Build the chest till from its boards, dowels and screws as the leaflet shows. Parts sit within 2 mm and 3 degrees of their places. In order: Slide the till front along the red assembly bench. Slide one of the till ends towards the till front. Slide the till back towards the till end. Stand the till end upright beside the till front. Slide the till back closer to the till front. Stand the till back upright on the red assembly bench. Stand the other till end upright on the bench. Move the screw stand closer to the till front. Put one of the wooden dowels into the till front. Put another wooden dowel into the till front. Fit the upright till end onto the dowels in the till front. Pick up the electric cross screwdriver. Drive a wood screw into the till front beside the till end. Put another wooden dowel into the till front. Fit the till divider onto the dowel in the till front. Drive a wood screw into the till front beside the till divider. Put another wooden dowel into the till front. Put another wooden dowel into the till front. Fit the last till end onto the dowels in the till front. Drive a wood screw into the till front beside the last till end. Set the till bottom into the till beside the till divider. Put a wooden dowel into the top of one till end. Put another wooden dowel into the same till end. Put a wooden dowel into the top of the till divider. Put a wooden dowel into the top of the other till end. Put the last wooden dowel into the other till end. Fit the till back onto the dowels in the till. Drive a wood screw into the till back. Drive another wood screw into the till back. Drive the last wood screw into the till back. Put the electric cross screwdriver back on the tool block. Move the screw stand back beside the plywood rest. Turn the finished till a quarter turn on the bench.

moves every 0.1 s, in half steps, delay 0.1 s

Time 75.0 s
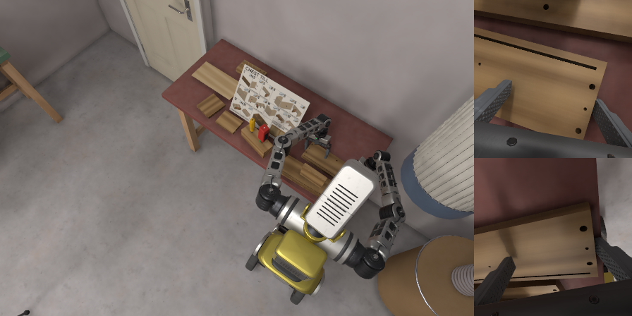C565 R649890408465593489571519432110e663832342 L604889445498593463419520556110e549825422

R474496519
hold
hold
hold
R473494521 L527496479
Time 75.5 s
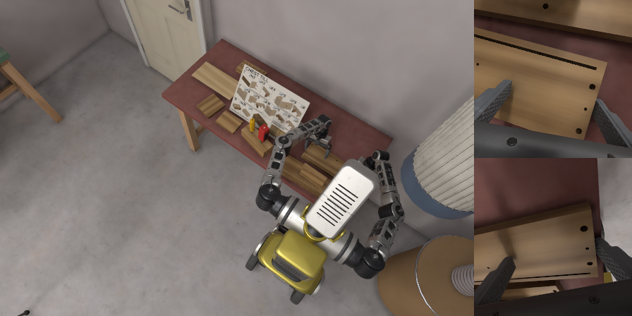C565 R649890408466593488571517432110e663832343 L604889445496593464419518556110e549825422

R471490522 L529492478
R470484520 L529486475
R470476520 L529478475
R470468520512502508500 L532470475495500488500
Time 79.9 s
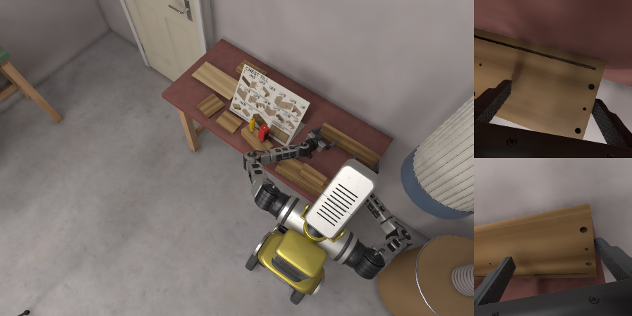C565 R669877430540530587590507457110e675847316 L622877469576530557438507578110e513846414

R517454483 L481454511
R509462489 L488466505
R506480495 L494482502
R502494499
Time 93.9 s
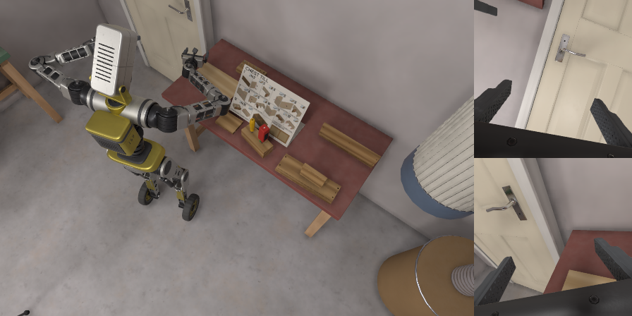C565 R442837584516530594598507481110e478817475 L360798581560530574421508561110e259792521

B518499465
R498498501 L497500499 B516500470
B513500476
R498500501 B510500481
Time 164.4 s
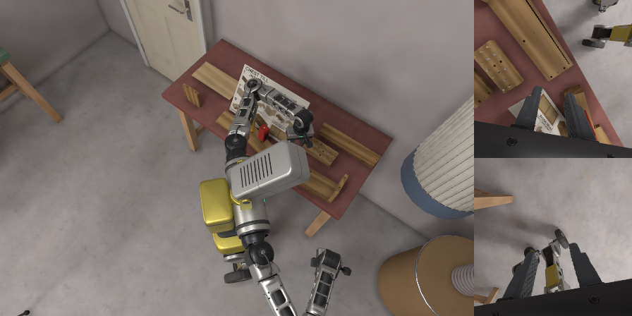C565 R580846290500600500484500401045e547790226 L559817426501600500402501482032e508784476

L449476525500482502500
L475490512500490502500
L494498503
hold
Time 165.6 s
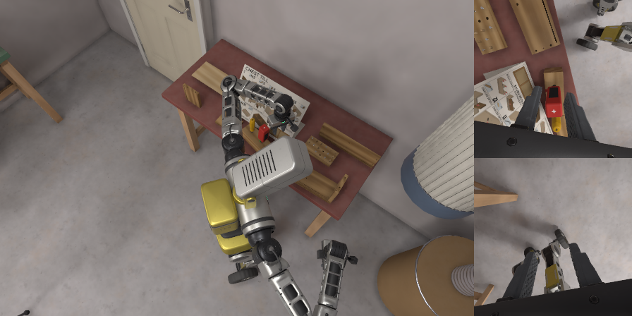C565 R590846303500600500498500400045e571790237 L541813439501600501409501458032e483783477

B514501565
B512501560
B511500550
B508500537
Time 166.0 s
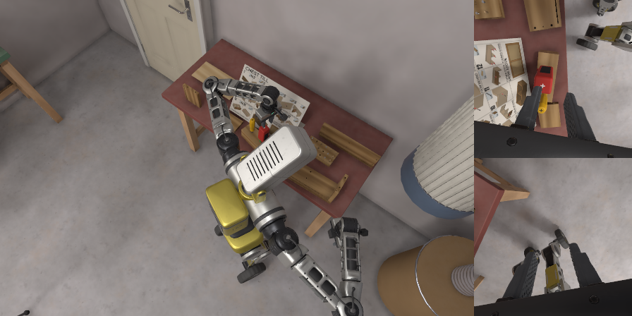C565 R603846325500600499517499401045e595790255 L528813448501600501419501442032e465783475

L503500499 B505500522
R499500497
L501500498
hold
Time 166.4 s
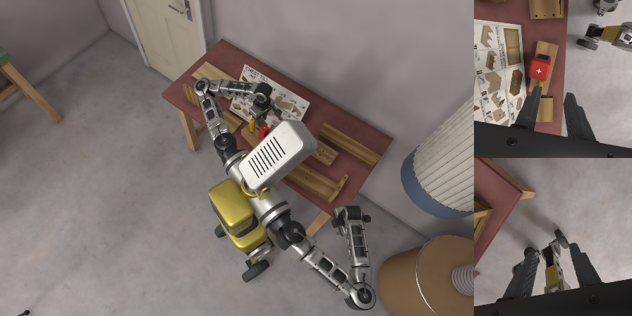C565 R606846331500600499523499403045e600790260 L524813450501600501422501437032e461783474

hold
hold
L504518505500500500538
L511540510
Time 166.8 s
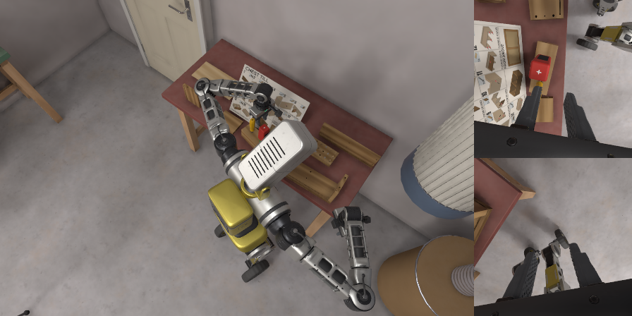C565 R605846331500600500523500403045e600790259 L525813450501600501422501437032e461784474

L518566518
L525582522
L522572518500498500500
L514550512
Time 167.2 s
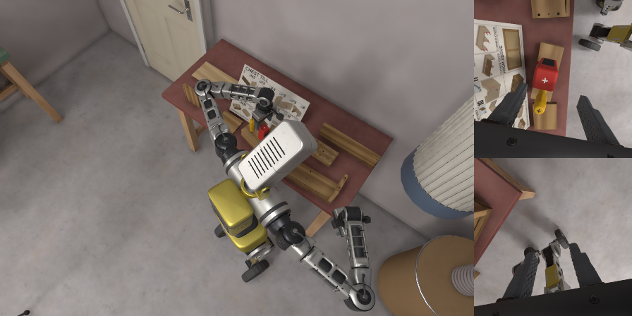C565 R606846331500600500523500403045e600790259 L529828454500600500422500437070e461787474

L508524506
hold
L500500500
L500500500
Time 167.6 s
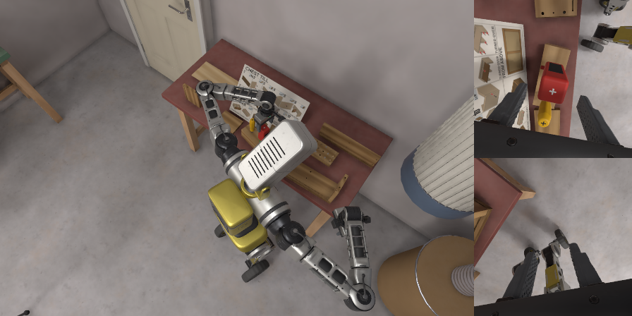C565 R606846331500600500523500403045e600790259 L530833455500600501423500437070e462788474

L500502500
L500508500
L499518497
L499532497500502500500
L501544498
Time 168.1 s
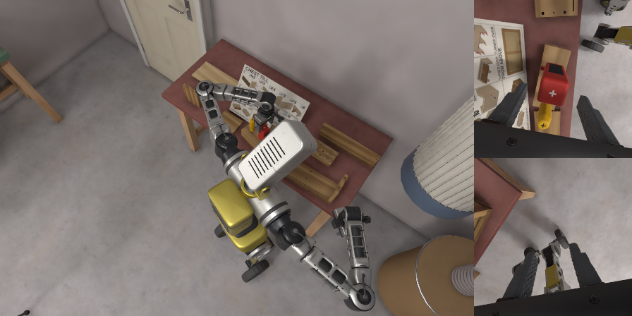C565 R606846331500600500523500403045e600790259 L530835455500600500423500437070e461788474

L501550498
L500554500
L500556500
L500556500
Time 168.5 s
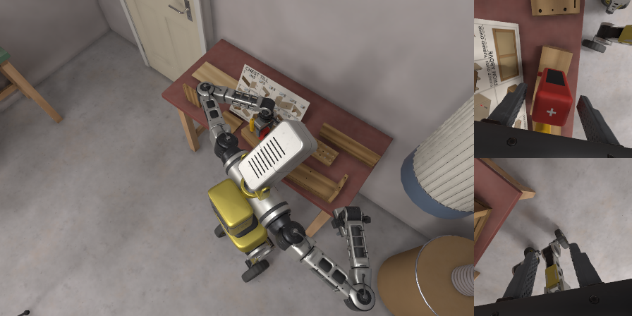C565 R606846331500600500523500403045e600790259 L530846455500600501422500437070e461790474

L502548501
L501534503
L499520502
L500510500
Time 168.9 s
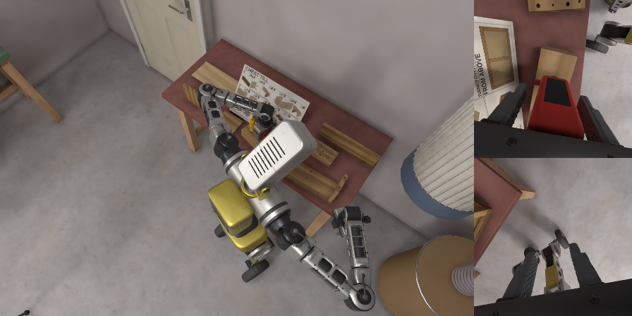C565 R606846331500600500523500403045e600790259 L530857455500600500422500437070e462793474

hold
hold
L500500500500500500460
L500500500500500500460
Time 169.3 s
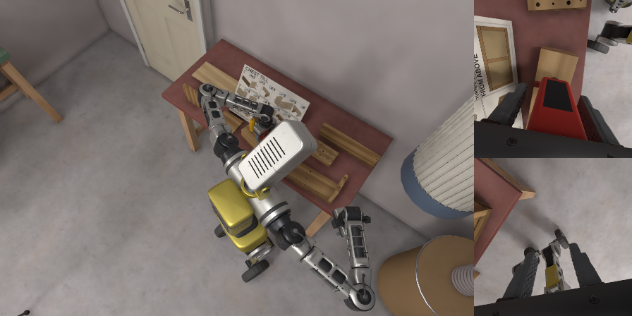C565 R606846331500600500523500403045e600790259 L530858455500600501422501437070e462793474

L500500500500500500460
L500500500500500500460
L500498500500500500490
L500494500500500500490
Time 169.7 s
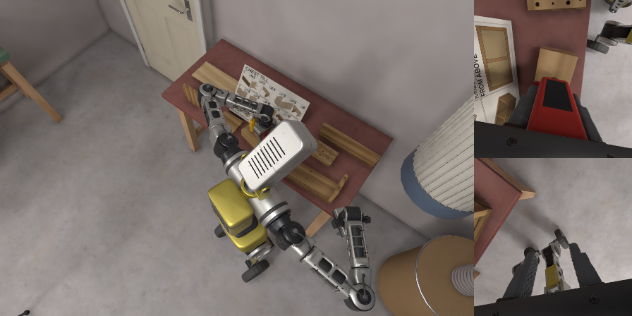C565 R606846331500600500523500403045e600790259 L530858455500600500422500437042e462793474

L500486500500500500490
L500472500
L500460500
L501448498
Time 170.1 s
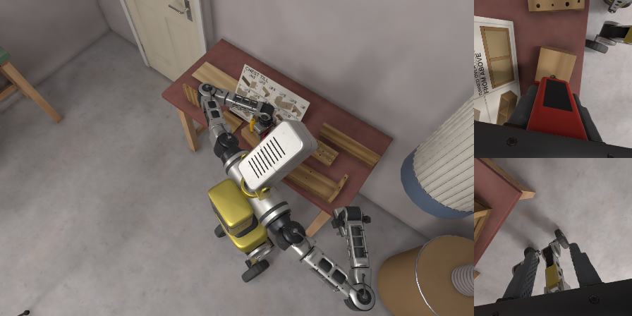C565 R606846331500600500523500403045e600790259 L530853455500600500422500437042e461792474

L501444498
L501456498
L500472500
L500486500
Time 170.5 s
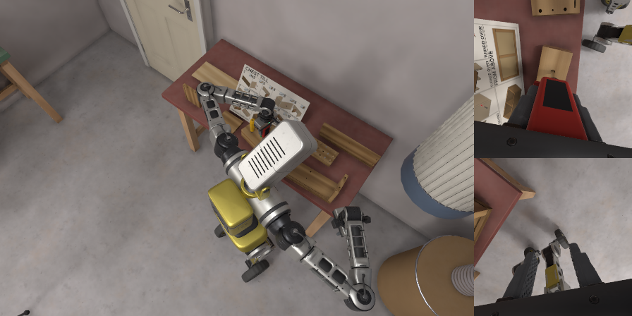C565 R606846331500600500523500403045e600790259 L530843454500600500422500437042e461790474

L500494500
hold
L500498500
L500496500
L500482500
L504466500
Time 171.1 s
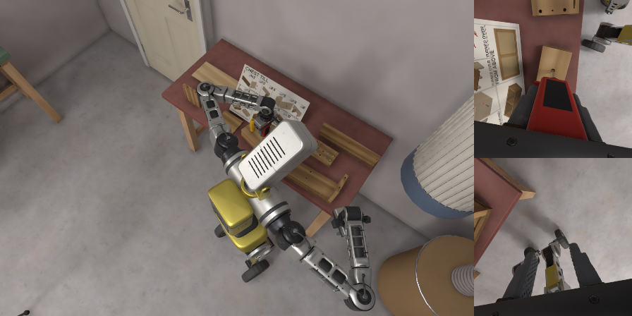C565 R606846331500600500523500403045e600790259 L530842455500600500422500437042e461790474

L526458498500498500500e530490511
L556464493500496500500e562494519
L592484487500492500500e602504521
L617504482500490500500
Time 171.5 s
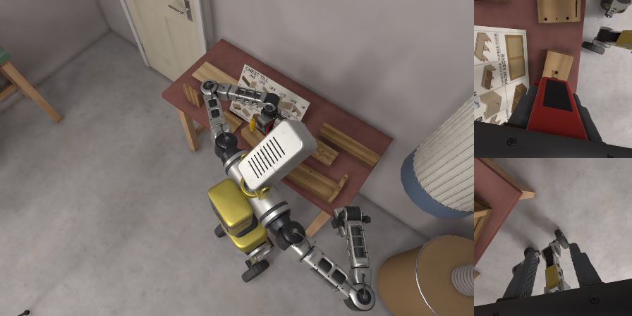C565 R605846331500600500523500403045e600790259 L539835454500600500424500435042e475789477

L634512480501488498500
L640518478499488497500
L642520479499488497500
L641518481501488498500
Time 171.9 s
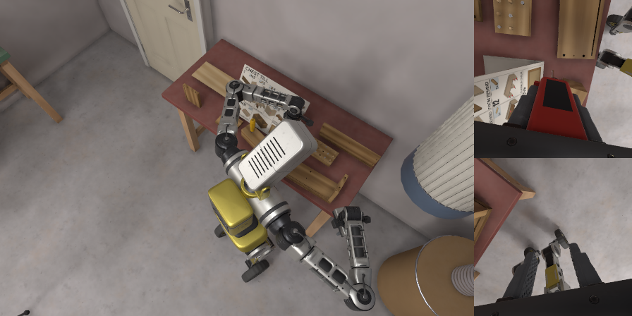C565 R606846331500600499523499403045e600790259 L569838449500600499430500429042e506793475

L635514482501488498500e618498451
L625514484501490498500
L598510490501492498500
L566506494502494496500
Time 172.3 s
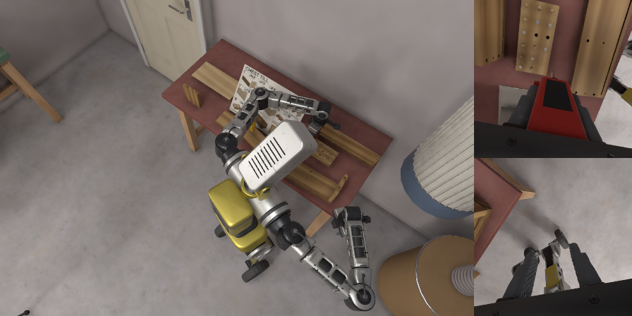C565 R606846331500600499523499403045e600791259 L597842445499600500436499423042e530793463

L535502498
L512502499
L502500501
hold
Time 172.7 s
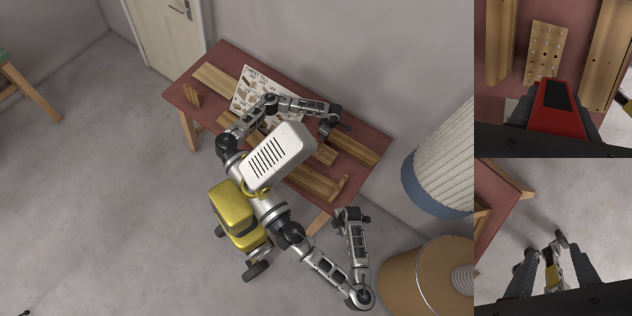C565 R606846331500600500523500403045e600791259 L604843444501600500437501422042e534793460

hold
L497508501
L497518501499498502500
L498522499
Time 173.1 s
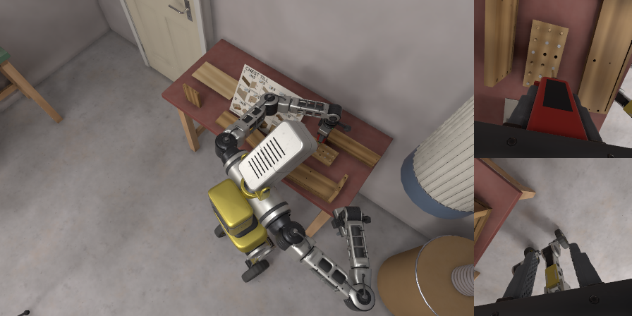C565 R606846331500600500523500403045e600791259 L604845445500600500438500422042e533794460

L499522497
L498520499
L499516502
L501512503
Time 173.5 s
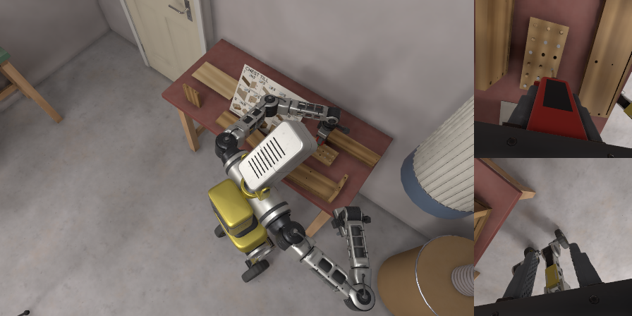C565 R606846331500600500523500403045e600791259 L603849444500600500438500422042e533796460

L500510500
L500506500
L499506502
hold
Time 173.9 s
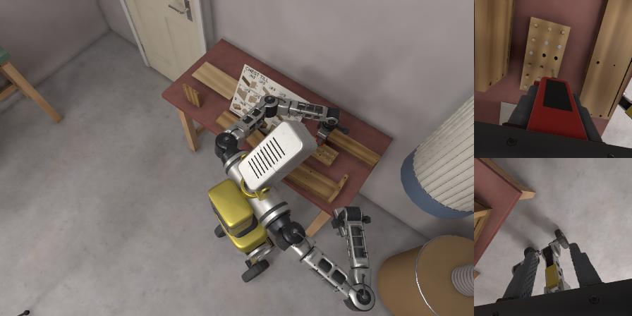C565 R605846331500600500523500403045e600791259 L604850445501600500438500422042e533797460

L498508499
L499508497
L499508497
hold
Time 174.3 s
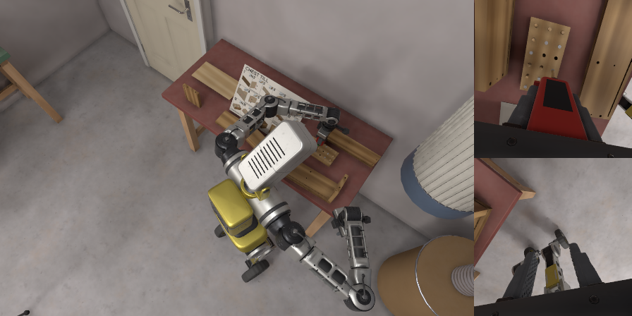C565 R605846331500600500523500403045e600791259 L604850445501600500438501422042e533797460

L500508500
hold
L499508502
hold
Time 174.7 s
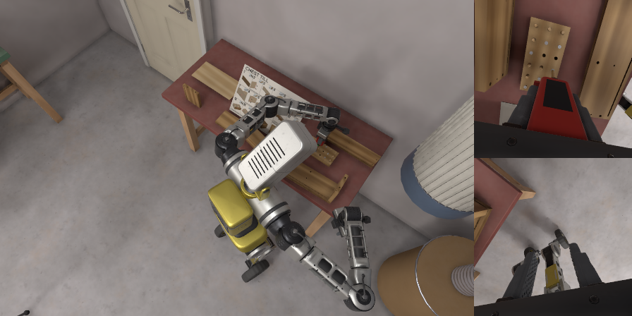C565 R605846331500600500523500403045e600791259 L604850445500600500438500422042e533797459

L498506499
L498498499
L498488499
L500474500
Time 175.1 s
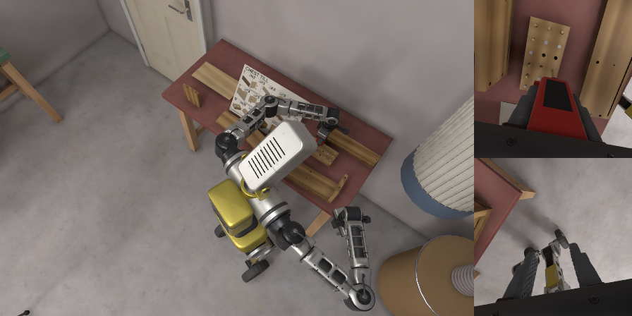C565 R606846331500600500523500403045e600791259 L604850445500600500438500422042e533797460

L500464500
L498464499
L500468500
L500478500
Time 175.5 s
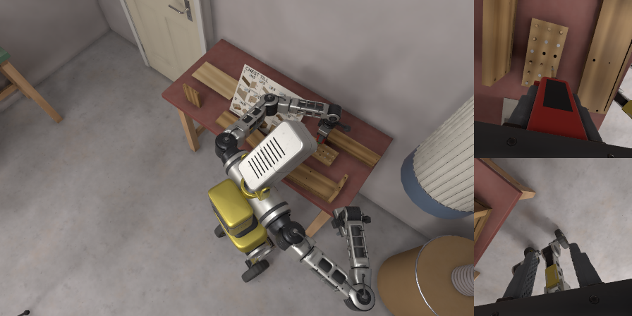C565 R606846331500600500523500403045e600791259 L603843445500600500438500422042e533793460

L500486500
hold
hold
hold
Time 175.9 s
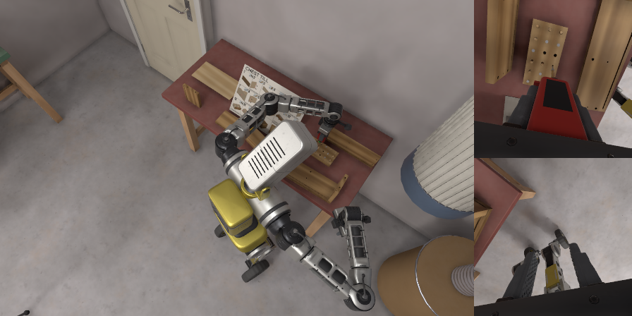C565 R606846331500600500523500403045e600791259 L603841445500600500438500422042e533793460

R509516518508494493505 L479492501e481494515
R520536540520486483500 L455484504e462492530
R529556565533478472500 L426474509e436488546
R535568581543470461500 L403468508
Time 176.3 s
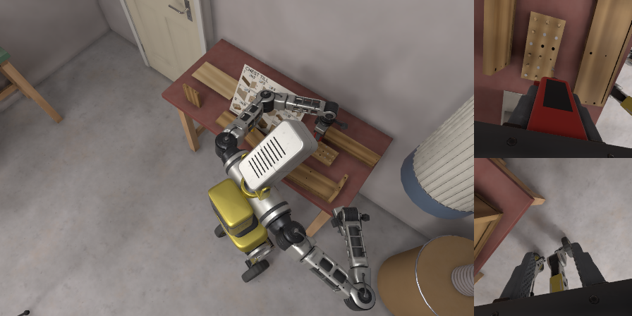C565 R610854339511598514533510406050e600792260 L594838446501600500438501422042e525791466

R526560581544468455500 L397464507
R514548573540470453500 L402464506
R505536564537474454500 L405466505
R499526554535476455500 L410466505
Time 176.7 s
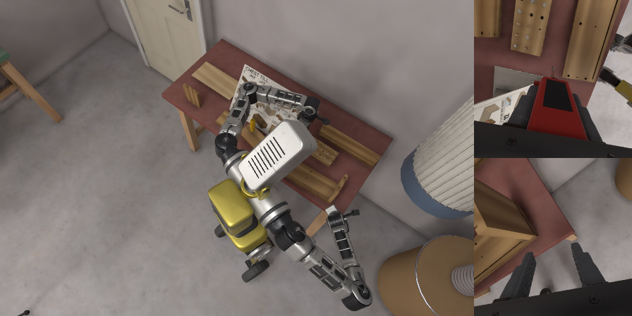C565 R614865355535581547558520421050e600800261 L572831447501600500438501422042e507789475

R497518550533478454500e484554501 L411466506
R495512545531480453500e472568497 L414466505
R493506539529484452500e465572498 L414466505
R493500535529486452500e458574498 L411466506
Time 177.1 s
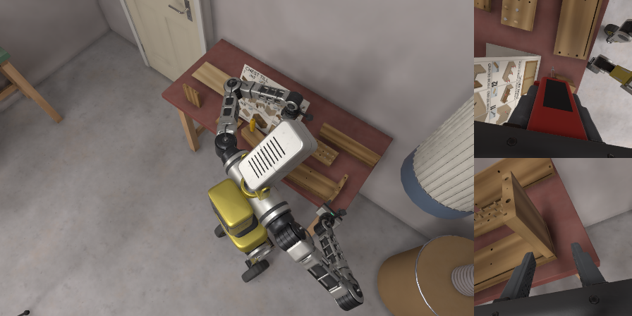C565 R613869366550552569575513435050e595813261 L553824448501600500438501422042e489787478

R492498528526488455500e456566498 L401468507
R491498518520492461500 L400470507
R493498510513494475500 L424476503
R496498503506498489500 L452482502
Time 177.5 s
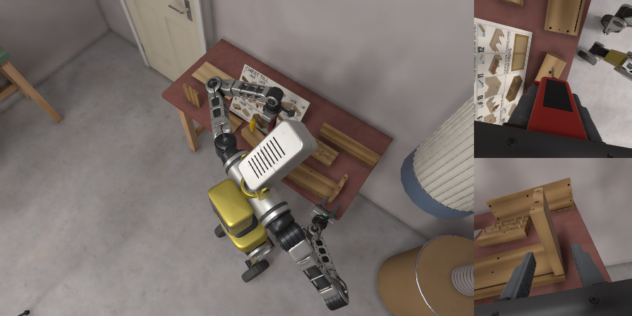C565 R611868370556526579581501442050e588824261 L533818449501600500438501422042e470785476

R500500500502500496500 L478490500
hold
L500498500
hold
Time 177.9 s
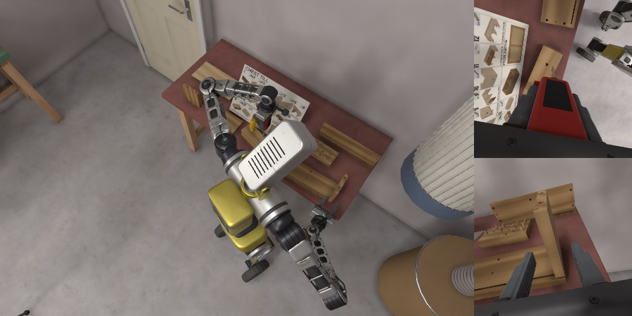C565 R611868370556524579581500442050e587824261 L530817449500600500438500422042e467785476

R503500504
R508502511
R513506523
R522512536
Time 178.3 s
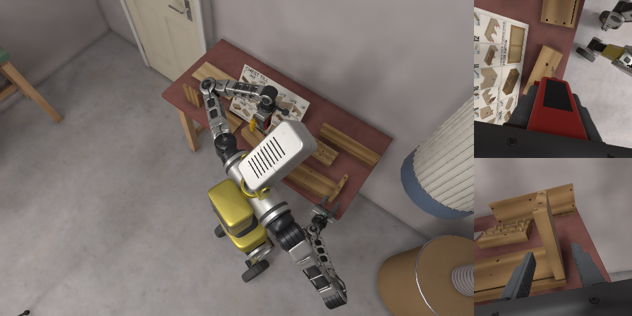C565 R613869372556524579581500442050e588825262 L530817449500600500438500422042e467785476

R528514546
R531514548
R532514543
R526512536
